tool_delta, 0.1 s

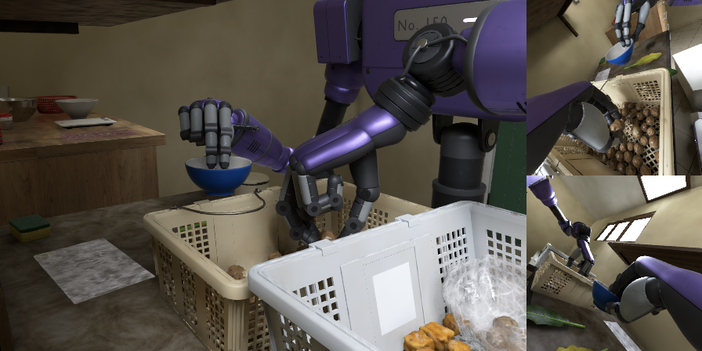R -108 238 1033, 6 64 -77, 5 -77 -64, 5, tips 26 65 217, 41 95 219, 11 97 219, -18 75 98, -39 73 89. L 116 298 728, -1 100 0, 96 1 -27, 30, tips 26 -55 217, 41 -111 219, 11 -110 218, -17 -71 102, -38 -72 92. Camera 395, 0 25 97, 100 0 0

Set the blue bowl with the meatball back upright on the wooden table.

R500501499499500500495t502521493i499492497m499491495r500500500l501499501 L498508467499500500486t500495499i500503499m500502500r499498497l500499497
